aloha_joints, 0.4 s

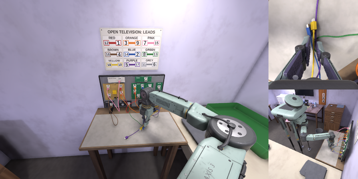R joints 64 105 -92 100 105 -86 -94, 722 -110 44, -1 1 -100, 77 64 0, 14. Torso joints 600. Base. Head -3 27. Camera 247 -5 560, 89 -5 -45, -5 -100 0
[1.109, 1.827, -1.603, 1.753, 1.827, -1.495, -1.638, 0.12, 0.600, 0.000, 0.000, 0.000, -0.054, 0.470]

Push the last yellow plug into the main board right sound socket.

[1.108, 1.815, -1.614, 1.757, 1.812, -1.486, -1.630, 0.12, 0.600, 0.000, 0.000, 0.000, -0.054, 0.470]
